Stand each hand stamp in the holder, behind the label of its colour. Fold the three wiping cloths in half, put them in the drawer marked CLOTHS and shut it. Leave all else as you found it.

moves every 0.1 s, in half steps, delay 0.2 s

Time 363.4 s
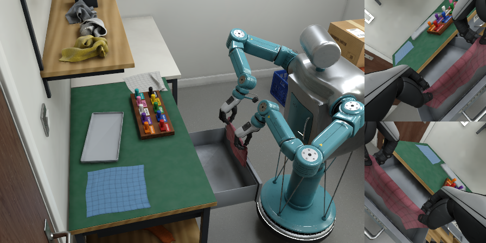C537 R558755585514599505406515469000t516540623i520554625m504555624e570680661 L570755540514599502597486518000t516460623i522447625m504447624e615716476

R493552492505500486500e490522479 L493550492503500486500
R496550494505500486500e491528483 L495550492503500486500
R498550494505500486500t501512496m500496499e491532485 L496550494503500486500
R496548496503500486500e493528480 L496550494503500486500
R496546494503500488500 L496546494501500488500
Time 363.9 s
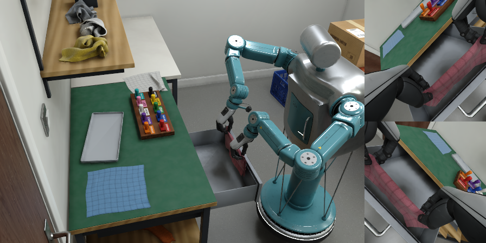C537 R557769583527596509409528470000t516539623i521553625m504554624e567687655 L569769538528596505594471517000t516460623i522447625m504447624e616721476

R494542494503500490500t501513495i499490496m501496498 L496542494501500490500
R492538497503500492500 L494538496501500492500
R490534497502500494500 L490534497501500492500
R488532497502500496500 L488530495
R486528497 L488528495500500498500
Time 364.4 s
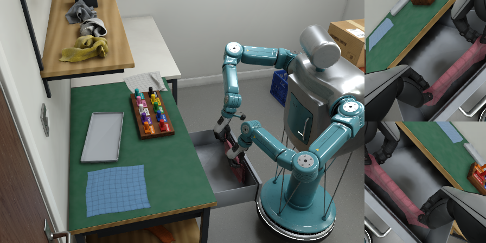C537 R556780582537592512412539471000t516539623i521553625m505554624e565694650 L567780537538592507591461517000t516460623i522447625m504447624e616726479

R486528495500500498500 L486528495500500498500
R484526495500502498500 L484528495502500498500
R484526497 L484528495502500498500
R484526497500500498500 L484526495
R484528497 L484526495
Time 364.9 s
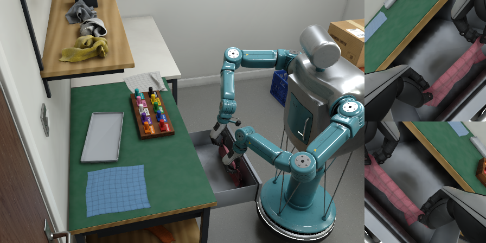C537 R552788581539591513413541472000t516539623i520553625m505554624e565700647 L564788536541591508589458516000t516460623i522447625m504447624e616729481

R482526495 L484526495
R482524495 L484524495e493500513
R482524495 L482524495
R482524497500500502500 L480522495
R480524497 L481526493
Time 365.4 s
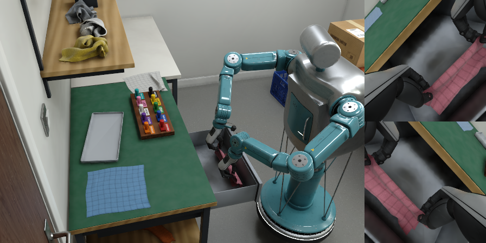C537 R548794580540591513414542472000t516539623i520553625m505554624e565705644 L559794534541591508589458516000t516460623i522447625m504447624e615731484

R480522495500500502500 L479524493498500502500
R480522495 L480522495
R478520496500500502500 L480520495500500502500
R480518495498500504500 L479518493500500504500
R480516495 L479516493
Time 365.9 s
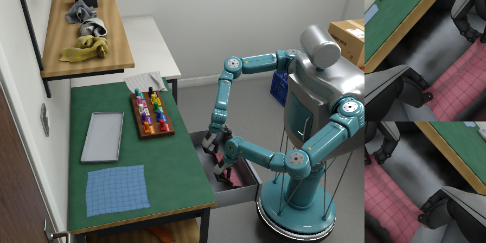C537 R542801579539591513413541472000t516539623i520553625m505553624e566709640 L554801533541591507590459516000t516460623i522447625m504447624e613732488

R480516495498500504500 L481514493498500504500
R480514495 L482514495
R484510497500500504500 L486510495
R488508499 L488506497500500502500
R494504498 L492504499
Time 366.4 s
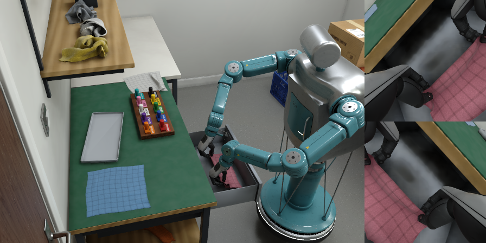C537 R537805577537592512412539472000t516539623i520553625m505554624e566713637 L549805532539592507591461517000t516460623i522447625m504447624e612734492

L498502498500500502500
R498500500
L500500500
hold
hold
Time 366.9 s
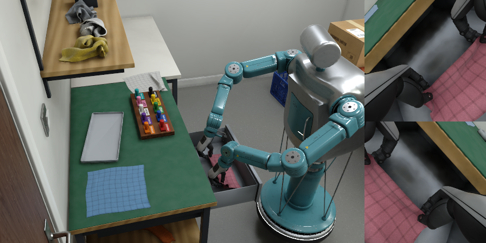C537 R536806577536593512412538472000t516539623i520553625m505553624e567714636 L547805532537593507591462516000t516460623i522447625m504447624e611734493

Li498509497
Rt500505498i500498498m499503500 Lt500496498i499501499m500496500
Rt499489500i501513500m499515501 Lt499512501i500487501m500484502
Rt499478501i501522500m499522501 Lt499522501i500479500m500481501
Rt499477502i500522501m500519501 Lt499523502i500477501m500482501
Li500486500m500488500
Rt500494500i500505500 Lt500506500
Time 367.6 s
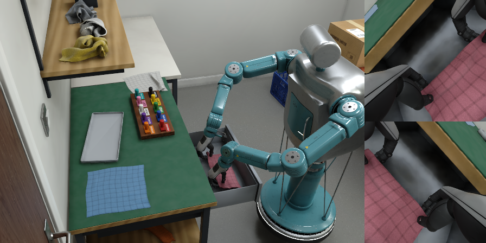C537 R536806577536593512412538472020t515531624i521564625m504566625e567714636 L547806531537593507591462517019t515469624i521437625m504434625e611734493

hold
hold
hold
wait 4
R500498500498500500500 L498498500
hold
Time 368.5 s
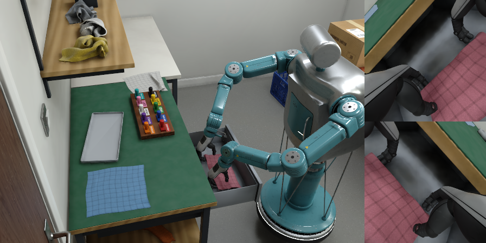C537 R536806577536593512412538472046t515516624i521577625m504577626e567714636 L547806532537593507591462517046t515483624i521423625m504422625e611734493

R498498500
L498500498
R498500498
hold
L500498500
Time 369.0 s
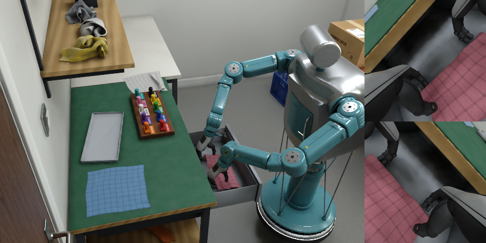C537 R535805577536593511412537472046t515516624i521577625m504577626e567714636 L547805531537593507591462517046t515483624i521423625m504422625e611734493

L498498500
R500498500
R498498500500498500500
hold
L498498500
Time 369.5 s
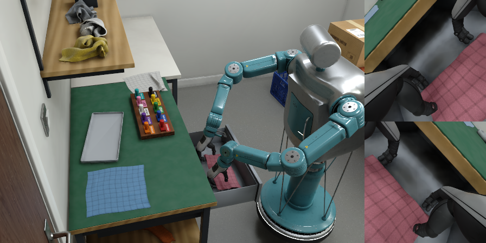C537 R535805577536593511412537471046t515516624i521577625m504577626e567714636 L546805531537593507591462516046t515483624i521423625m504422625e611734493

R500498500t500498500i500502500m500502500 L498496500498502502500t500503500i500498500m500498500
R500490500498500502500t500493500i500507500m500507500 L500490500t500507500i500493500m500493500
R500480500498500504500 L502482498500500504500
R502468500499500508500 L502468500501500508500
R504458500497500510500 L502458500499500510500
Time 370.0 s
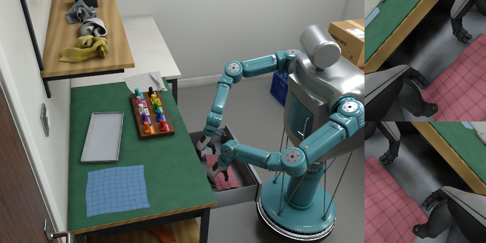C537 R535804577535593511412536470054t515513624i521581625m504581626e566714637 L546804531536593506592463516054t515488624i521419626m504418625e611733493

R504450502497500510500 L504450502497500510500
R502446502497500510500t500498500i500501500m500502500 L504446502497500512500t500502500i500498500m500498500e504476472
R504442502495500514500t500493500i500507500m500507500 L504442502497500514500t500508500i500493500m500493500
R504438502495500516500t500490500i500510500m500510500 L504440500497500516500t500510500i500490500m500490500
R504436502493500517500 L504436502497500516500
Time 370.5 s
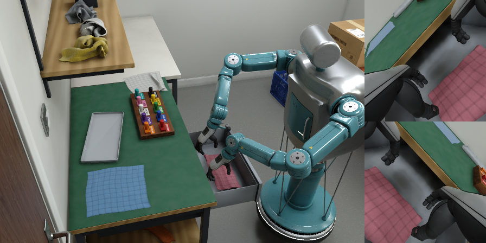C537 R535792577525596508409527470061t515509624i521585625m504585626e565705642 L547791531526596504595474517061t515491624i521415626m504415625e612729486

R504438502495500514500e502458522 L504436502497500516500m500496500
R504448502495500512500e503462516 L504448500499500514500
R504462500497500510500e503474512 L504462500499500510500
R502478502 L502478500498500506500
R500492500500500502500 L500492502
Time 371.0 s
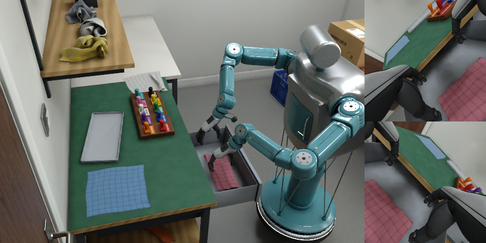C537 R536776577512599503406512469080t515500624i521594625m504594626e565695649 L547776531512599502598488517080t515500624i521406626m504406625e615724480

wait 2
R500500500 L500500500
hold
Rt501497500i500503500m500503500 Lt500503500i500497500m500497500
R500498500t501496500i500504500m500504500 Lt500504500i500496500m500496500
R500496500 L500496500
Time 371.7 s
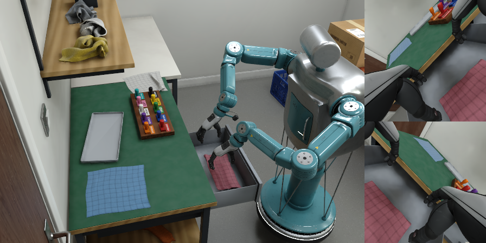C537 R536774577510599503406510469080t515499624i521594625m504594626e565693650 L547774532510599501598490517080t515500624i521406626m504406625e615723479

R496488498 L498488498500500502500
R492478495500502502500 L494478494
R485466489498502504500 L485466489500500504500
R479458485498500504500t500498500i500503500m500503500 L475458486500500504500t501503500i500497500m500497500
R466458480500500504500t500494499i500506499m500507499 L462458479498502504500t501506499i500494499m500494500
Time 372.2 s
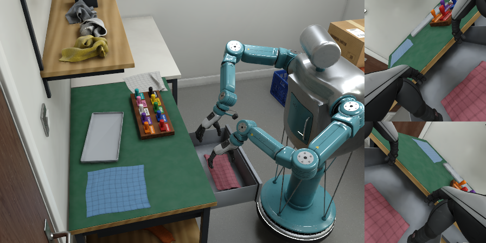C537 R535771576509600503405509469088t515495624i521598625m504598626e566692649 L546771531509600502598491517088t515504624i521402626m504402625e615722479

R454464473500500504500t500498500i500502500m500503500 L450464474498504504500t500502500i500498500m500498500
R443474466t500495499i500505499m500506500 L439474466t500505499i500496499m500495500e487476509
R439482466498500502500 L435482465500504502500m500496500e483478513
R439490466498502502500 L433490465e481484519
R442498468 L435498467500502502500
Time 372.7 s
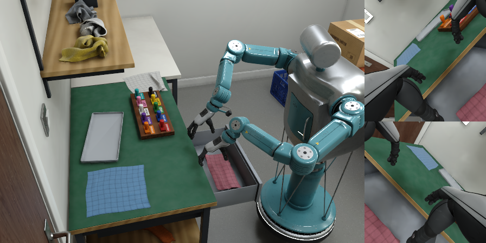C537 R523762569506600502405507469096t515490624i522605625m504604626e566689644 L534762524506600501599494515096t515510624i522396625m504396625e612717480

R446502470500502502500 L440500470500502502500
R450504474 L448504472
R460504479 L458504477
R473504486 L471504484
R485502491 L483500493500502502500
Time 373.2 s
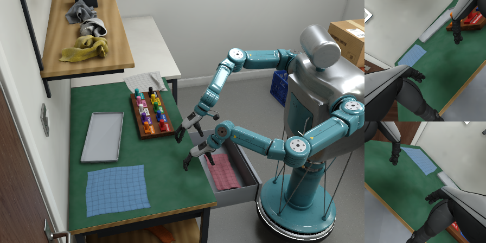C537 R509761562506600502405506471096t515488623i522606624m504606626e566693631 L518762516506600501599494513096t515512623i522394624m504394625e607714486

L494500496
R498498498 L498500498
R498500500
hold
hold
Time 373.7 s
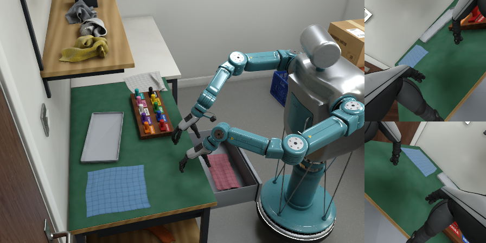C537 R506762560505600502405506471096t515488623i522606624m504606626e566696626 L515762514505600501599495512096t515512623i522394624m504394625e605714489

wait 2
B502501500
B503502500
B504502500
B505503500
B506503500
R500500500 B506504500
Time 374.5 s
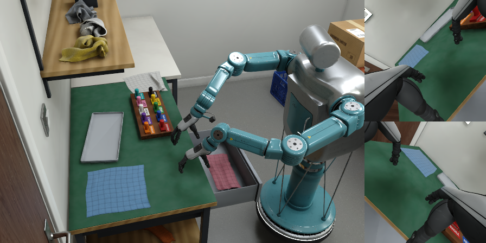C537 R505762559505600502405505471096t515488623i522606624m504606626e565696625 L514762513505600501599495512096t515512623i522394624m504394625e604714488

B507505500
B509505500
B510505500
B510506500
B511506499
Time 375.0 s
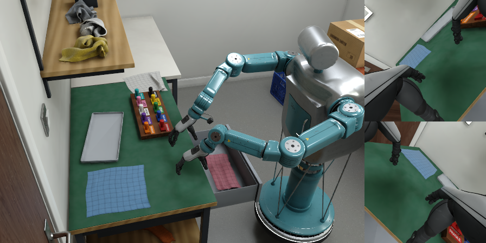C537 R502762556505600502405505471096t515488623i522606624m504606626e562696622 L511762510505600501599495512096t515512623i522394624m504394625e601714485

B512507499
B512507500
B513508500
B513508500
B514508500
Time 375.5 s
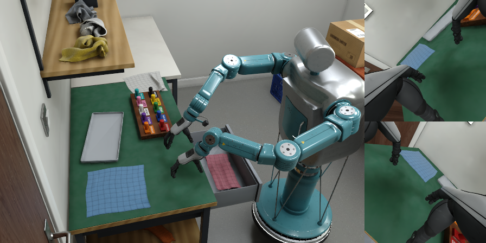C537 R497762551505600502405505471096t515488623i522606624m504606626e557696618 L506762505505600501599495512096t515512623i522394624m504394625e596714480

B514508500
B514508500
B514508500
B515508500
B515508499
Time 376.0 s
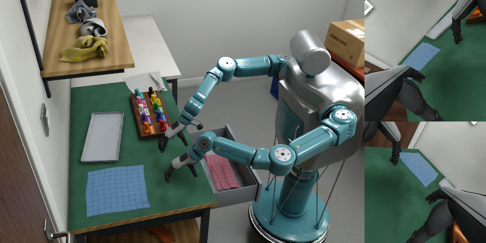C537 R491762545505600502405505471096t515488623i522606624m504606626e551696611 L499762499505600501599495512096t515512623i522394624m504394625e589714474

B514508499
B514508500
B514508500
B513508500
B513508500
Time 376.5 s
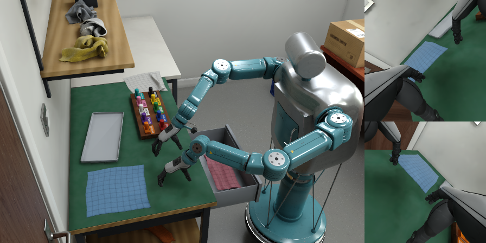C537 R484762539505600502404505471096t515488623i522606624m504606626e544696605 L493762493505600501599495512096t515512623i522394624m504394625e582714468

B513508500
B512507500
B511506500
B510506499
B510506499
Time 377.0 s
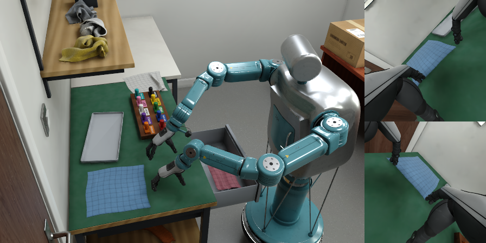C537 R478762533505600502404505471096t515488623i522606624m504606626e538696599 L487762487505600501599495512096t515512623i522394624m504394625e576714462

B509505500
B508505500
B507504500
B506504500
B506503500
